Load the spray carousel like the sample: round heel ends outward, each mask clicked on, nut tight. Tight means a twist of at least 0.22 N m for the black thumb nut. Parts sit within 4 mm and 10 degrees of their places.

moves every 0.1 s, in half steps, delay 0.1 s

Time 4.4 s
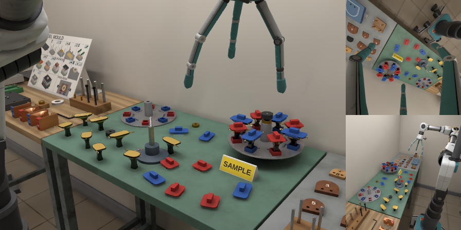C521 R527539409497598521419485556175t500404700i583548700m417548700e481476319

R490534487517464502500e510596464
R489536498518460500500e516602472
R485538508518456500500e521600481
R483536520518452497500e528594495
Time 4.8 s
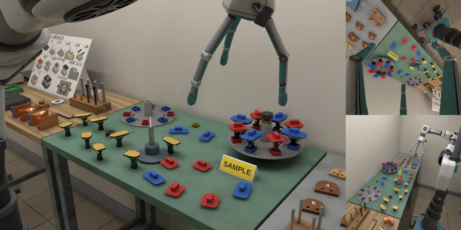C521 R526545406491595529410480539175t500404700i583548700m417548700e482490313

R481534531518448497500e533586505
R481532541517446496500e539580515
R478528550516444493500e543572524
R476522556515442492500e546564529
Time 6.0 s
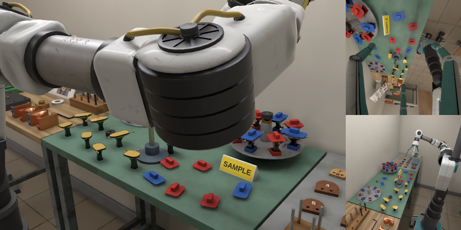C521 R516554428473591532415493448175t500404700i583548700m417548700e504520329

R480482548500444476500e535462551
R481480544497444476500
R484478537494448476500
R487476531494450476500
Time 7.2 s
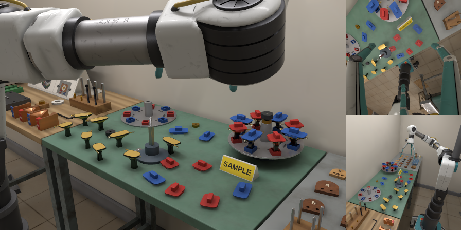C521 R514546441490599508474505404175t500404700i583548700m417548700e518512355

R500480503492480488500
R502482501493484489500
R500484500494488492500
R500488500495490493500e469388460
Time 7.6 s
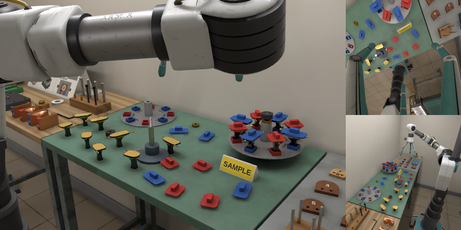C521 R515543441497600503485502401175t500404700i583548700m417548700e519509360

R498490499497494495500e452352448
R498494499
hold
hold
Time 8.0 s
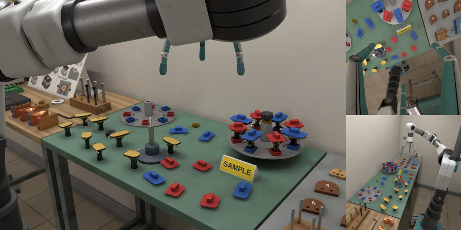C521 R515542442500600500491500400175t500404700i583548700m417548700e516497358

hold
R498498499500500500500
hold
hold
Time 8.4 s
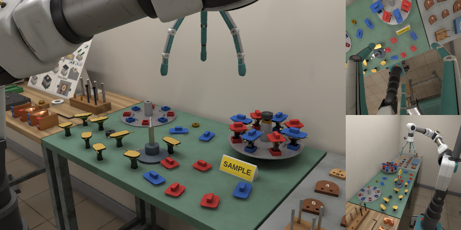C521 R515542441500600500490500401175t500404700i583548700m417548700e513490355

B501504500
B502517500
B504533500
B505544500
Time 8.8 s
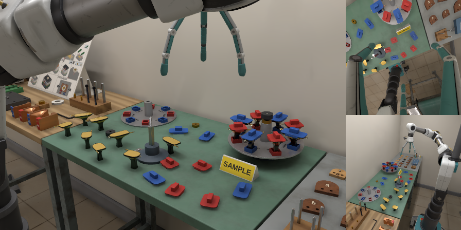C521 R515542441499600501490500400175t500404700i583548700m417548700e512490357

B505544500
B504534500
B502516500
hold
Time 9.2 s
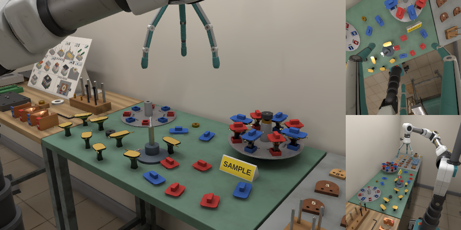C521 R502541459501600499490499400175t500404700i583548700m417548700e502489372

hold
hold
hold
hold
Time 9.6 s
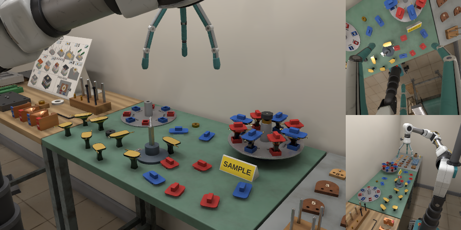C521 R505542456500600500490500401175t500404700i583548700m417548700e502491369

hold
R488494508
hold
hold
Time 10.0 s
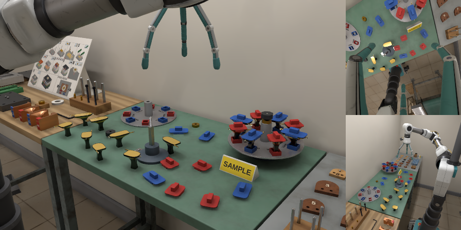C521 R503542457500600500490500400175t500404700i583548700m417548700e501490371

hold
hold
hold
hold
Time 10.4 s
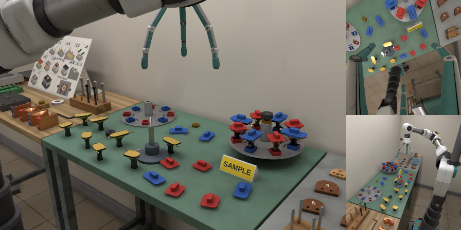C521 R504542457500600500490500400175t500404700i583548700m417548700e501490371

R507518492500494500500t500502500i498499500m502499500
R517540483500488500500t500508500i493496500m507496500
R532566472500480500500t500512500i490494500m510494500
R543582465500476500500t500511500i490495500m510495500
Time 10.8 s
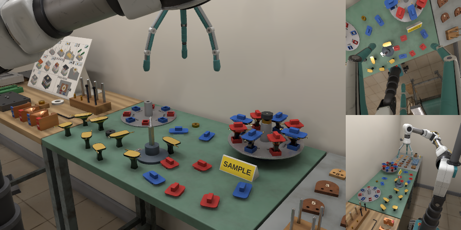C521 R505544456500600500492500400172t500408700i580546700m420546700e501491370

R547592461500472500500t500511500i491495500m509495500
R549596458501470498500t500511500i491495500m509495500
R549596458501470498500t500511500i491494500m509494500
R549596458501470498500t500511500i491494500m509494500
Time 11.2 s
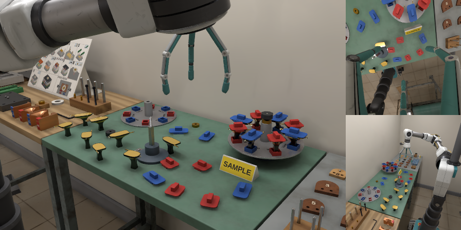C521 R512558451499600500506500400140t500424700i567539700m434539700e501499364

R549596458500470500500t500511500i490494500m510494500e486536461
R549598458498470499500t500511500i490495500m510495500
R549598458500470497500t500511500i490495500m510495500
R549598458500470497500t500511500i490494500m510494500
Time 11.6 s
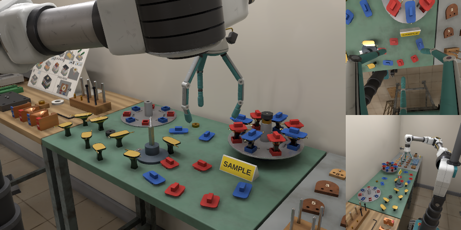C521 R520573444499600500522500403111t500439700i554531700m446531700e499505358

R549598458501470498500t500511500i490494500m510494500
R551598459500470500500t500512500i490494500m510494500
R549598458500470500500t500512500i490494500m510494500
R551598459501472498500t500512500i490494500m510494500
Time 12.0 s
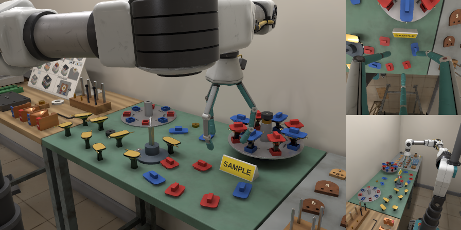C521 R528589438499600500538500407081t500454700i541524700m459524700e498510354

R548596459501472498500t500512500i489494500m511494500
R545592462501474498500t500513500i489494500m511494500
R534578469500478497500t500511500i489494500m511494500
R523560480t500506500i495497500m505497500
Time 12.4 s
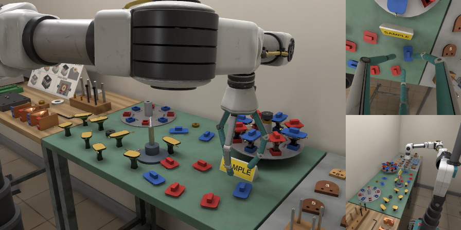C521 R536604431499600500552500414049t500471700i528516700m473516700e497514353

R511536491500492497500t500503500i495497500m505497500
Rt500507498i492495498m508495498
R498504499t500501500i498499500m502499500
R498500499500500500500
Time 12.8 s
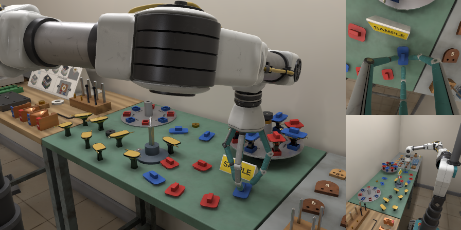C521 R539612429500600500557500418030t500479699i519511699m481511699e498516354

hold
R497496500
R496498502t500503500i497498500m503498500
R494506500t500506500i495497500m505497500e502496501
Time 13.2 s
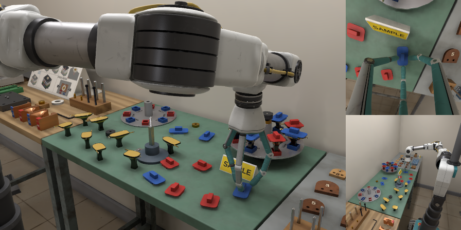C521 R540613429500600500557500418031t500478700i519511700m481511700e498516354

R493516502t500506500
R494520500t500506500i495497500m505497500
R496518502t500506500i495497500m505497500
R496512499t500506500i495497500m505497500
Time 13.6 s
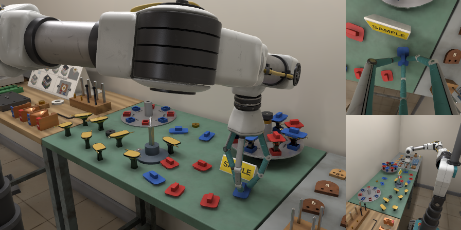C521 R539615429500600500557500418018t500485700i514508700m486508700e498516354

Rt500501500i499499500m505497500
Rm505497499
R497500500t500505498i495497498m503498498
Rt500511496i488493495m508495496
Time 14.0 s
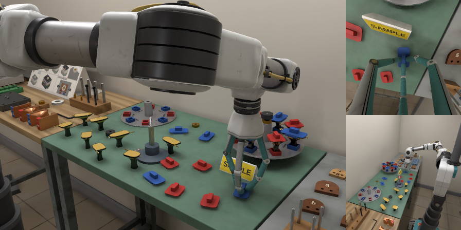C521 R539616429500600500557500418011t500488700i512507700m491505700e498516355

Rt500515495i482489493m514492494
Rt500511497i487491495m511493496
R497496500t500510497i487490495
R495488503500504500500
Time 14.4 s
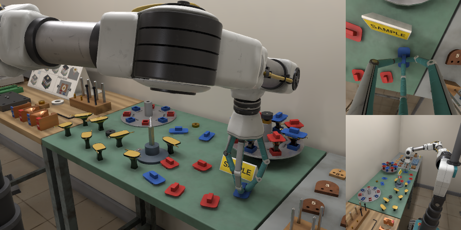C521 R539617429500600500557500418008t500490699i510507699m492505699e498516355

R492480506500508500500m511494496
R483476514500520500500
R473476522501532498500
R465480528501544498500
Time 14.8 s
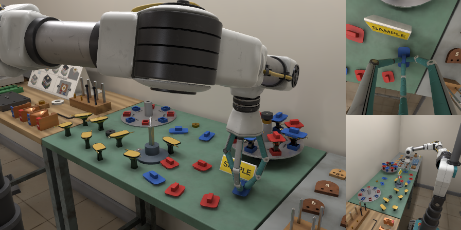C521 R538615430500600500554500416008t500490699i510507700m493505699e498516354

R460482534500550500500
R459482536500552500500
R458484537500554500500i488489494
R459484536500554500500
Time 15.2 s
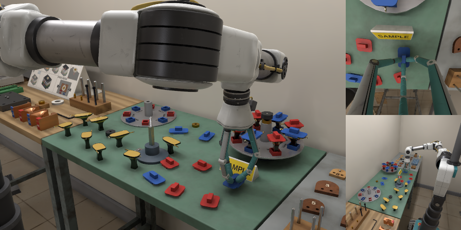C521 R533612434500600500532500405008t500490699i510507700m493505699e499515356

R457484535498554499500
R459484536498554499500e512486520
R458484537498554499500
R458484537501556498500
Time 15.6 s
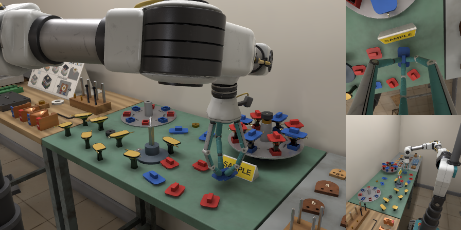C521 R527610440501600500503500400008t500490700i511507700m493505699e500514358

R458484537501556498500
R457486535500556500500
R459486536500554500500
R459486536500554500500
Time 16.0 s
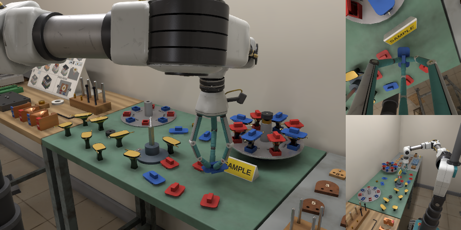C521 R521608446502600500474500403008t500490700i511507700m493505699e502512362

R458486537498554499500
R458486537498554499500
R458486537498554499500
R458486537500556500500e512486532
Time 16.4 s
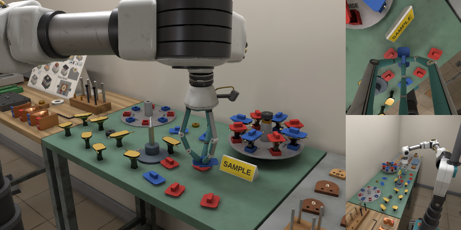C521 R515606451502600499447500415008t500490700i511507700m493505699e504511367

R459486536500556500500
R459484536498556499500
R459486536498554499500
R459484536498554499500
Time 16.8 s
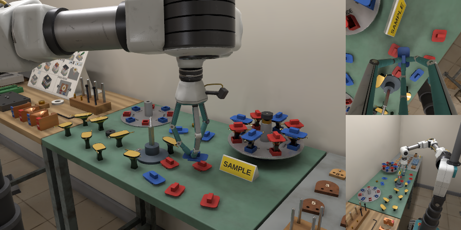C521 R509605457501600498425500434008t500490700i511507700m493505699e506509373

R459486536500554500500
R459486536500554500500
R459486536498554499500i487489494m509494496
R463488531498546499500
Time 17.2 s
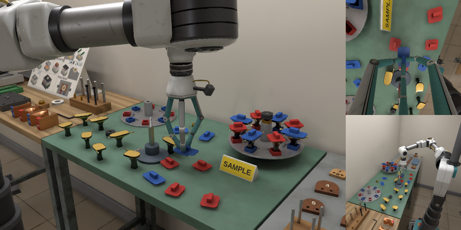C521 R503603462501600497409500458008t500490700i511507700m493505699e508507379

R471490525498536499500
R481492516500524500500
hold
hold
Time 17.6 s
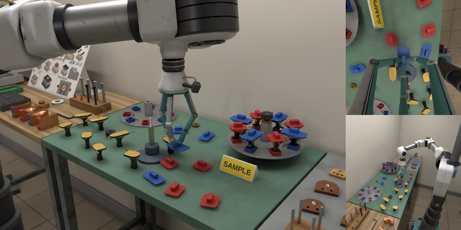C521 R498601466501600496402500479008t500490700i511507700m493504699e509506384

hold
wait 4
R494496500
hold
Rt501511496i487488494m509495496
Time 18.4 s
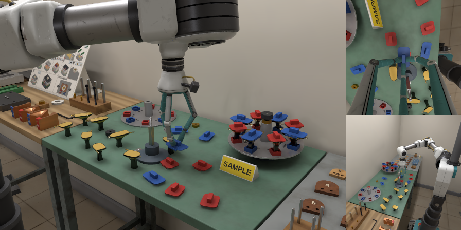C521 R498601467500600497402500482008t500490700i511507700m493504699e509506384

hold
hold
R490500523
R487502549e508494552
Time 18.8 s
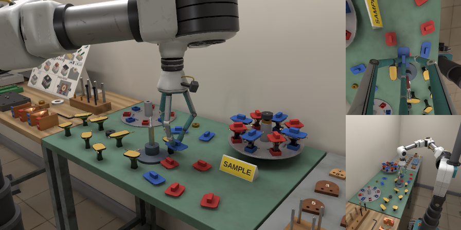C521 R498601467501600497402500482008t500490699i511506700m493505699e509506384

R481506584503502500500t501512496i485487493e511494586
R477510604t501512496
R476514598t501513496m510494496
R481514578
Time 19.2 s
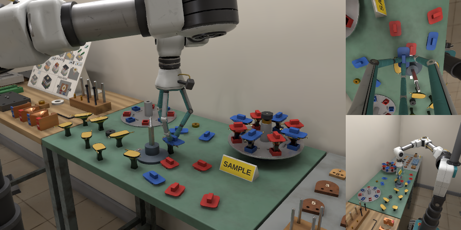C521 R495602479500600497402500482008t500490700i511506700m493505699e510505395

R487510546t501513495i484486492
R492504522t501513495m511493495
R495500509503500500500t501514495
Rt501513495
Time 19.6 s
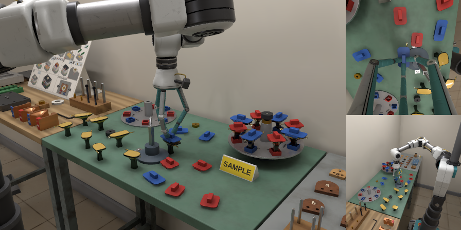C521 R494604487500600498402500482008t500490699i511506700m493504699e511506405

Rt501513495m512493495
Rt501514495
Rt501514495i483486492
R497500500500502500500t501514495m513492495
R498502499501502498500t501514495
R498506499
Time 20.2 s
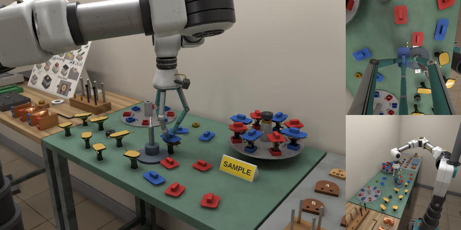C521 R494604487500600498402500483007t500490699i511506700m493504699e511506405

R498510499
R497512500
R497514500
R497514500
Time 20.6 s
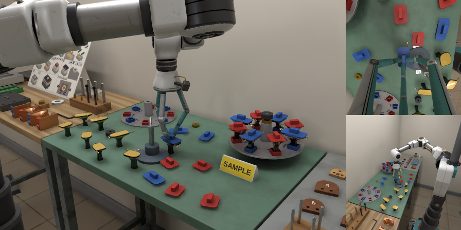C521 R494606487501600499401501483007t500490699i511506700m493504699e511507405

R497518500
R497522500
R497526500
R497528500i481489493m515491493
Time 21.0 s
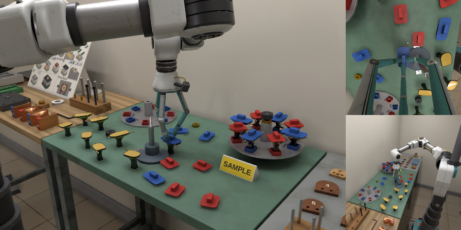C521 R494606487501600499401501483007t500490699i511506699m493504699e511507405

hold
hold
R498522499
R497504497
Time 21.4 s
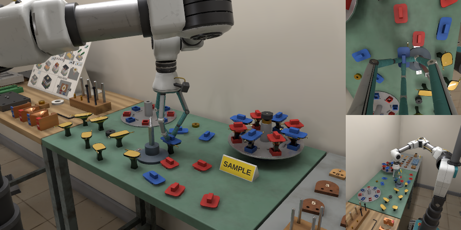C521 R494607487501600499401501483007t500491699i511507699m494505698e511507406

R497482500
R493468505499496502500
R487456512500490500500
R475456529500478500500t500512495i485489493m513492494e496478526
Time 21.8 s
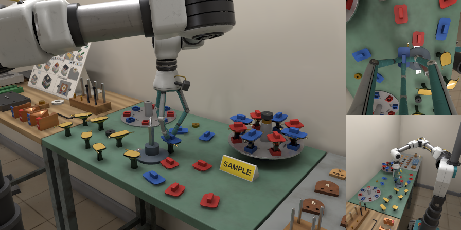C521 R494605488501600499402500483007t500490699i510507700m493504699e511507405

R465466547500466500500t500510497i487491495m510494496e495480546
R459478563500456500500
R454486569500452500500
R453492570500450500500
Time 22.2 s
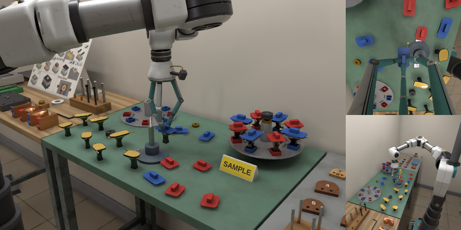C521 R489600495501600499406500465008t500490699i510507700m493504699e510504411

R452494572500448500500
R452496572500448500500
R452496572503448500500
R452496572503448500500
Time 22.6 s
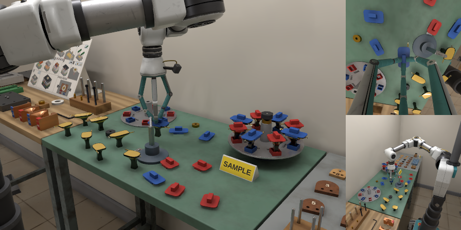C521 R482599506501600499419500441008t500490699i510507700m493504699e508504424

R452496572503448500500i487490494
R452496572500448500500
R452496572500448500500e473504574
R452496572500448500500
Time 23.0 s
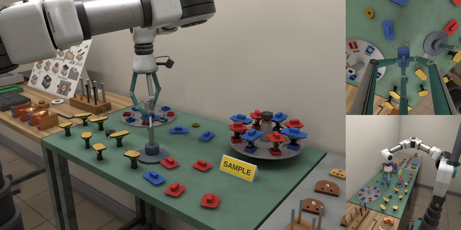C521 R475599517501600500439500421008t500490699i511507700m493504699e505505435

R452496572501448498500
R452496572501448498500
R453496573503448500500
R453496573503448500500
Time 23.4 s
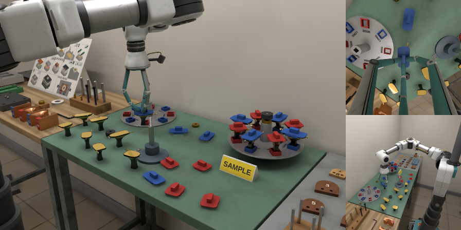C521 R468599528502600500463500407008t500490699i511507700m493504699e501505447

R452498572502448501500
R452498572500448500500
R453500570500450500500
R454500569501452498500
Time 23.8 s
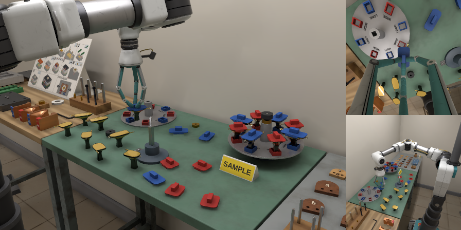C521 R461598539501600500490500400008t500490699i511507700m493504699e495508457

R457502563501454498500
R466508549501464498500
R476512535501474498500
R484512518
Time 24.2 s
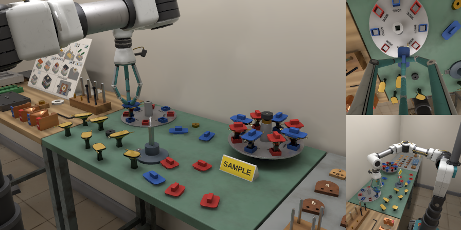C521 R455599549501600501513500401008t500490699i511507700m493504699e488510466

Ri487489494m510495496
R496502502
hold
hold
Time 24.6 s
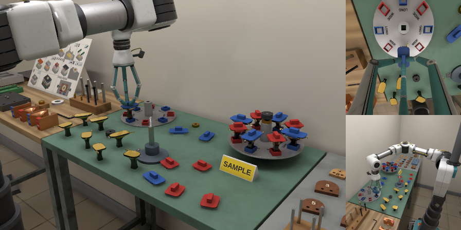C521 R454601550502600501517501402008t500490699i511507700m493505699e486511468

R498500499
R498504499503500497500
R497508497501502496500
R496510499
R496512499t500512496i486488494m511494496
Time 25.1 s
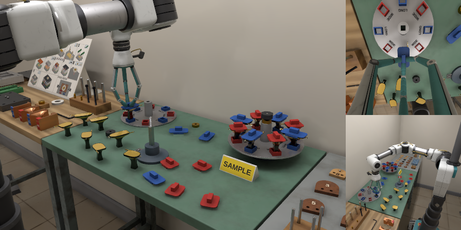C521 R455602550503600502517501401008t500490699i511507700m493505699e487511468

R497514500i485488493m511494495
R497514500m512493495
R497514500
R497512500t500513495i484488492
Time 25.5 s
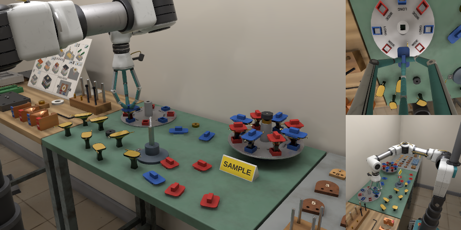C521 R454604550503600502517501401008t500490699i511506700m493504699e486512469

hold
hold
Rt500513495i483487492m513492494
Rt500514495i482486492m515492494
hold
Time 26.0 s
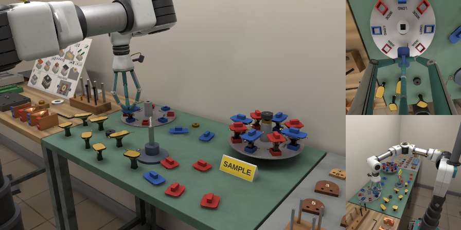C521 R454605550503600502517501401007t500490699i511506699m494504699e486513469

Ri482486491
R498500499t500507497i491493496m507496497
R498496499t500499500i500500501m499500500
R498494499i501500500
R497492500t500499500i501501500m499501500
R497488500t500499500i501501500m499501500
R496478499t500498500i502501500m498501500
